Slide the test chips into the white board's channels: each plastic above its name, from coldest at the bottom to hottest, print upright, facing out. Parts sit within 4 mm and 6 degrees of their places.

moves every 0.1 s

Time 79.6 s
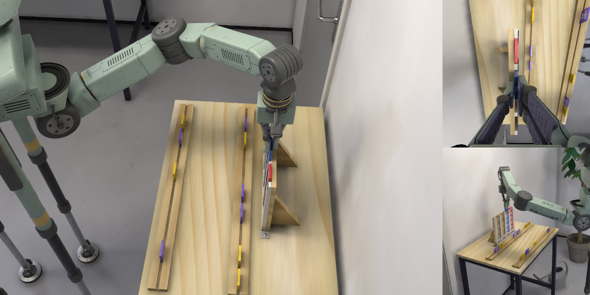C551 R533725436500600500400500508005e472695495

R500513500
R500513500
R500511500500500500514
R500506500
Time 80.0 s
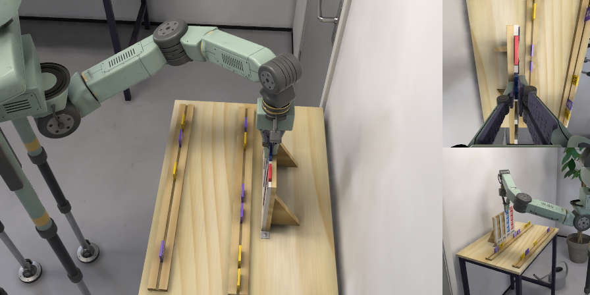C551 R533731436500600500400500508006e473698497

hold
hold
hold
hold
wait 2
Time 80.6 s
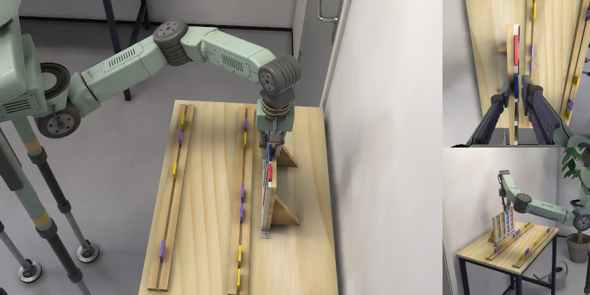C551 R533731436500600500400500508020e473698497

R500493500
R499486501
R494485507
R487490515
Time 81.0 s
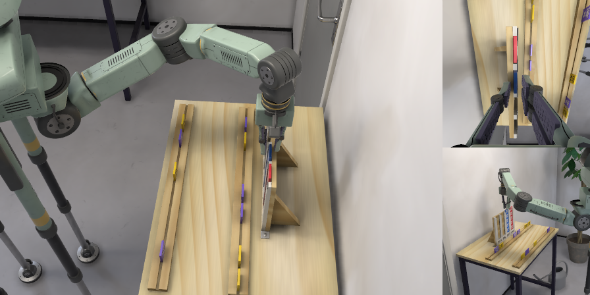C551 R532726437500600500400500508020e472696498

R478498526
R473505535e474493540
R476514542500499501500e470496543
R483521545
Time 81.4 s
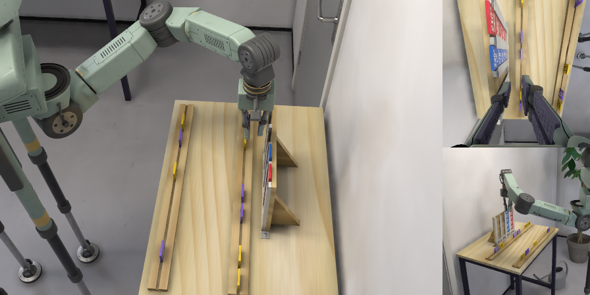C551 R521728451501600500400501507020e462694513

R491527545
R498530543
R501531543e480510525
R503532544e477504523
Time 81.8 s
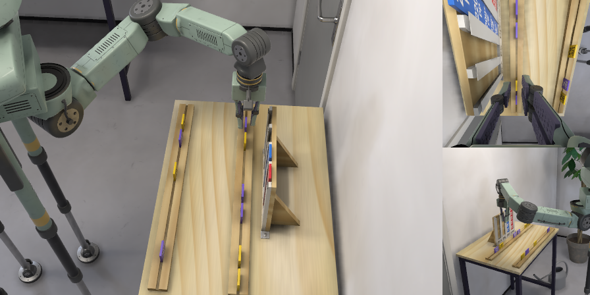C551 R519741471500600500400500507020e452701528

R503531543e480508520
R502531542
R502533543
R503532540
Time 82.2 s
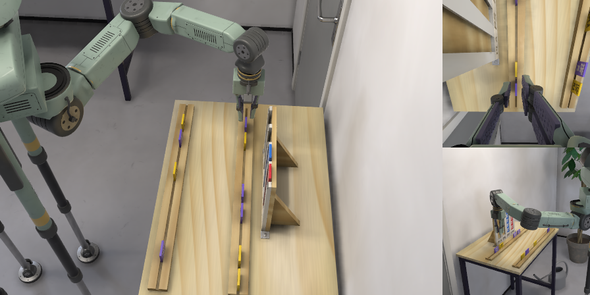C551 R520754487500600500400500507020e444707536

R502533533
R501531523
R501526513
R501517505
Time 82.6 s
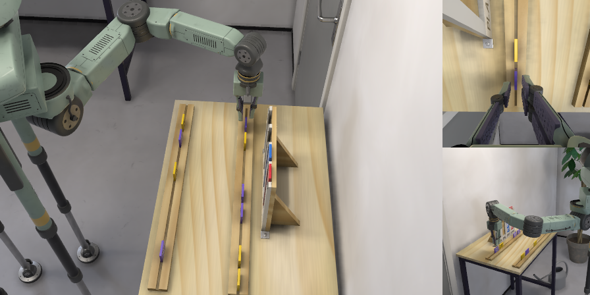C551 R521769501500600500400500507020e440714540

R500508500
hold
hold
hold
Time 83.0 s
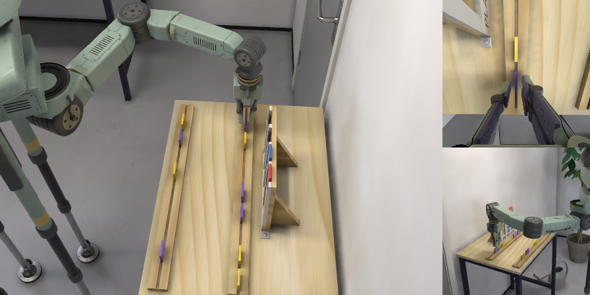C551 R521771501500600500400500507020e440715540

R500508499
R500516499
R500516499
R500510500
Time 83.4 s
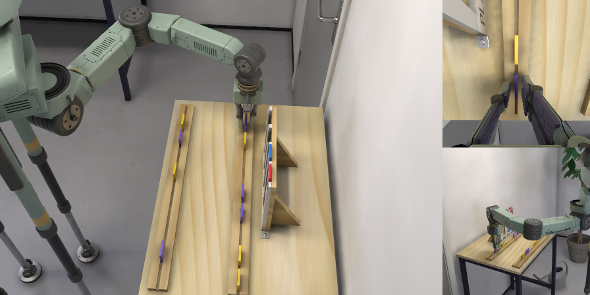C551 R521776500500600500400500507020e441717540

R500505500
hold
hold
R500500500500500500480
hold
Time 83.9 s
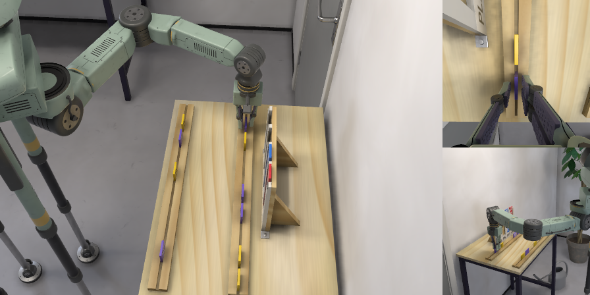C551 R521777500500600500400500507020e441718541

hold
hold
hold
hold
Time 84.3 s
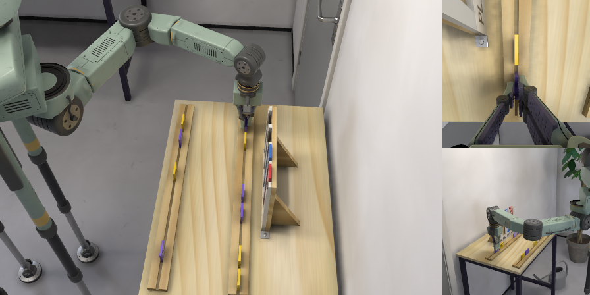C551 R521777500500600500400500507006e441718541

hold
hold
R500496500
R500488500
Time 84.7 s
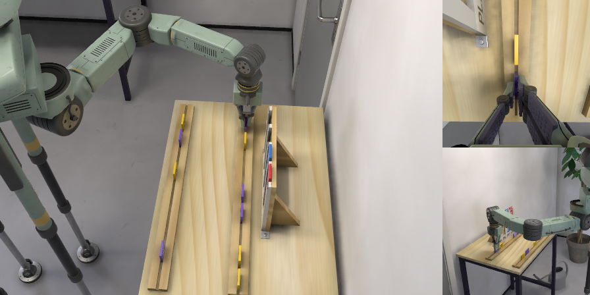C551 R521777500500600500400500507005e441717541

R498476500
R496465500
R496459495
R497456485
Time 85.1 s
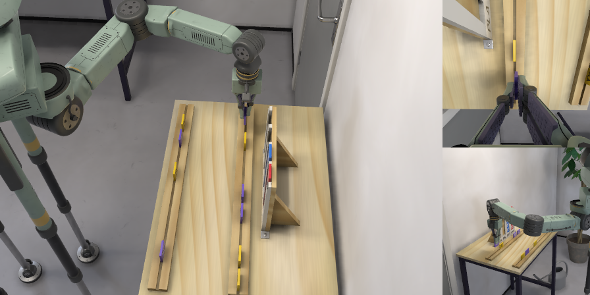C551 R520763500500600500400500507005e440710540

R499458475
R501461469
R502464467
R503464465
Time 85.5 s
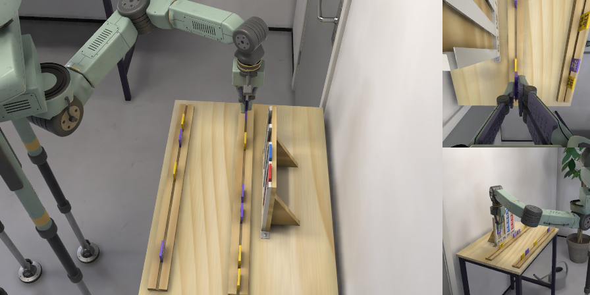C551 R520745487500600500400500507005e445701534

R503465464
R503465464
R505466464
R508467464
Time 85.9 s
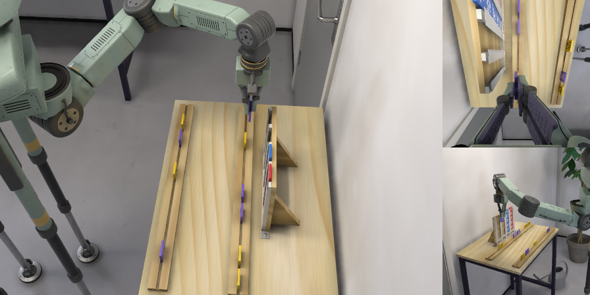C551 R522729471500600500400500507005e452692523

R513473464
R520480465
R522490470
R521498475
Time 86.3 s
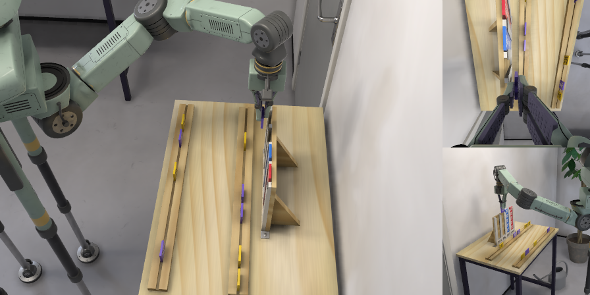C551 R529720456499600500400499507005e462687508

R516505483
R508510493
R502509498
R500504500
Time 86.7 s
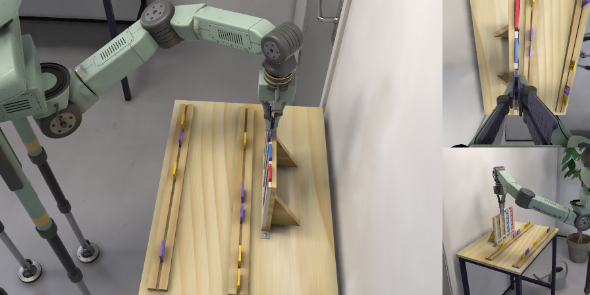C551 R534723451500600500400500507005e466689504

hold
hold
R500504500
R499509500
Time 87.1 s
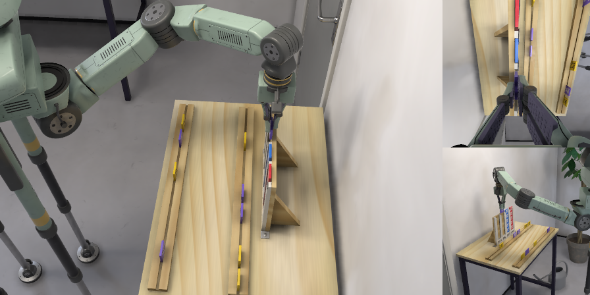C551 R534724451500600500400500507005e466689504

R500512500
R500514499
R500513500
R500511500500501500514
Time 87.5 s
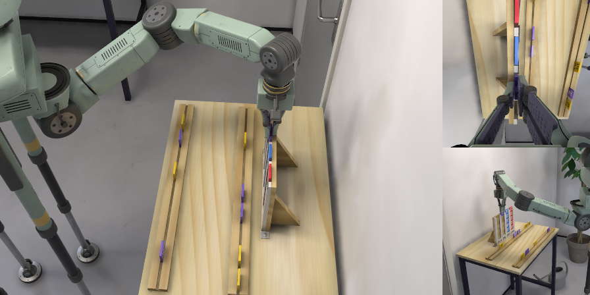C551 R534730451500600500400500507005e466692506

R500507500
hold
hold
hold
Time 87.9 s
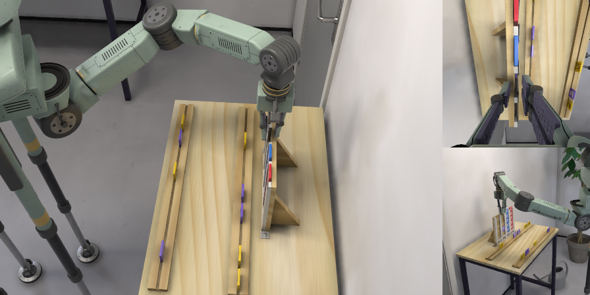C551 R534731451500600500400500508020e466692506

hold
hold
hold
R500492500
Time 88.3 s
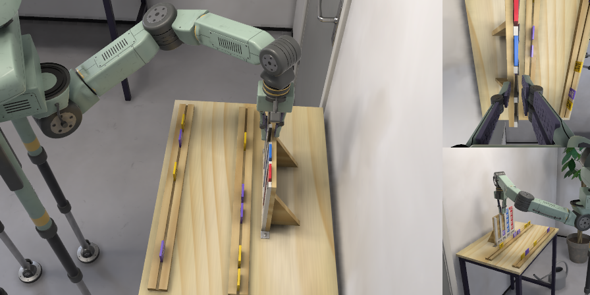C551 R534731451500600500400500508020e466692506

R499485500
R495485495
R488489490
R477497481
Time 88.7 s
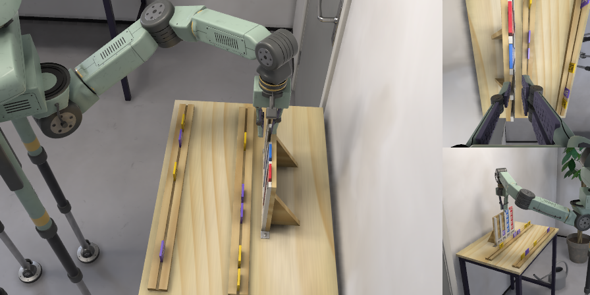C551 R530725448500600500400500508020e465689505

R468504473500499500500
R464509469
R461514467
R463518469
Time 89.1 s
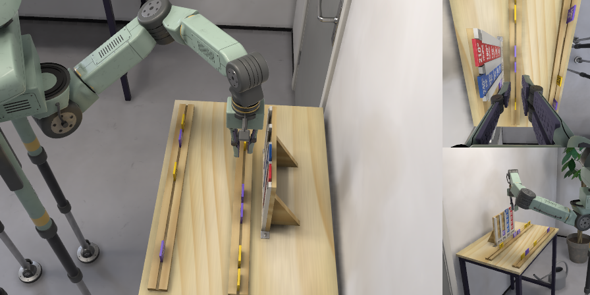C551 R514730434501600501400500507020e464688507

R464521470
R464523470
R465523470
R465524470e511513491
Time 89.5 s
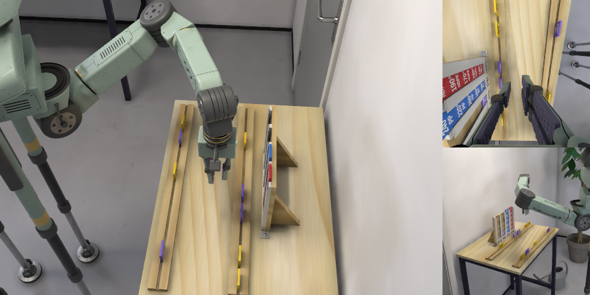C551 R498740421500600501400500507020e465689505

R464524471e515520489
R465524471e514515486
R465523470
R464524470
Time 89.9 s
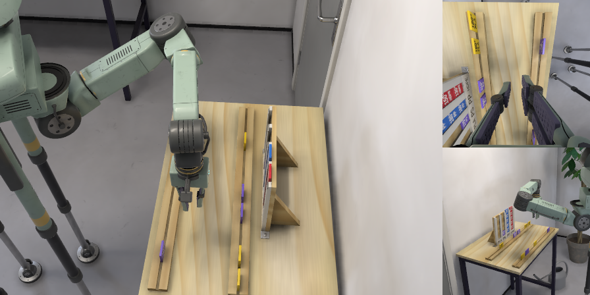C551 R482751408500600500400500507020e471695499

R464524470
R466524471
R467525473
R473527478
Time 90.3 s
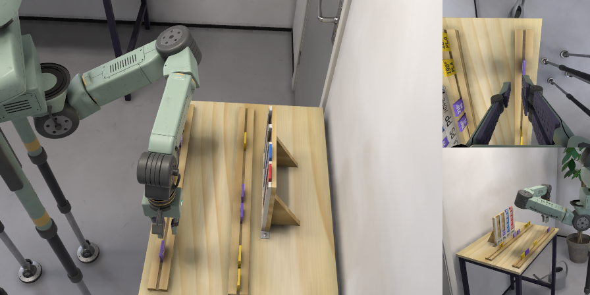C551 R467762396500600501400500507020e476696487

R481527484
R490523492
R497515498
R499508500
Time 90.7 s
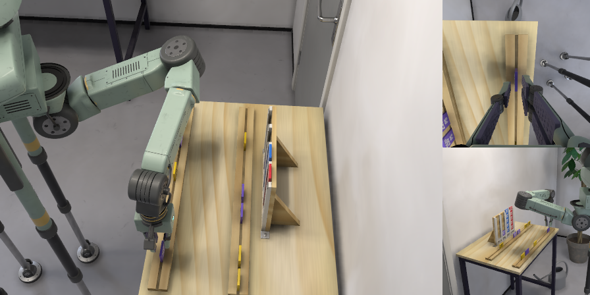C551 R463771393500600500400500507020e478699481

hold
hold
hold
R500508499
R501516499
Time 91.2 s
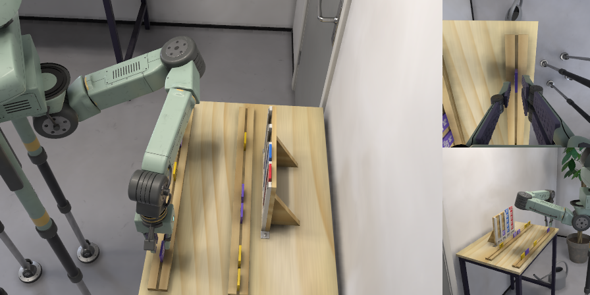C551 R463772392500600500400500507020e478700481

R501516499
R500510500500500500480
hold
R500501500
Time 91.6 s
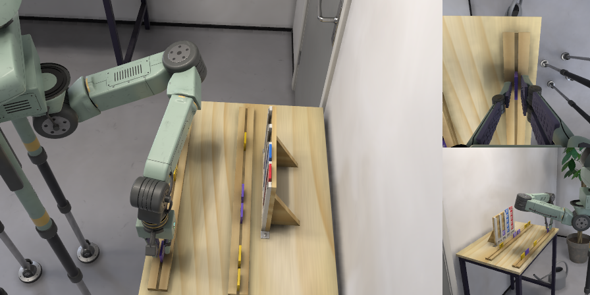C551 R463777392500600500400500507014e479702480

hold
hold
hold
R500499500
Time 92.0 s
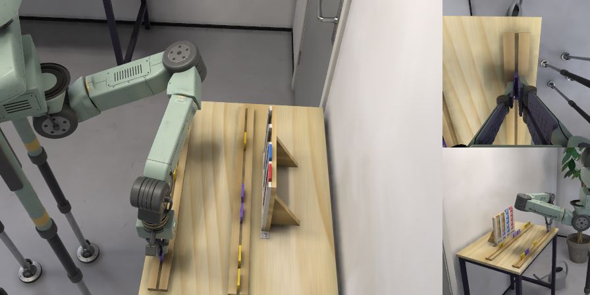C551 R463777392500600500400500507005e479702480

R500491500
R500481501500499500500
R501470501500492500500
R503462503500484500500e496492506
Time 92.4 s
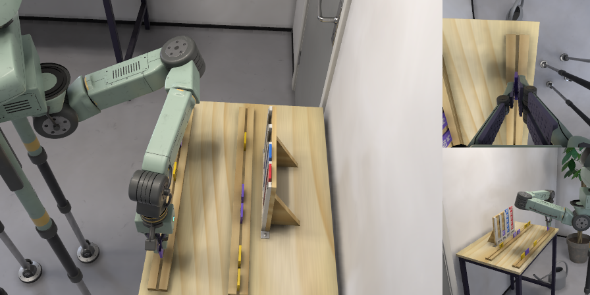C551 R464769392500600500400500502005e478698481

R512460510500472500500e495496514
R523464519500461500500e491492522
R531468526501456500500e492498527
R535473530501456500500e490496527
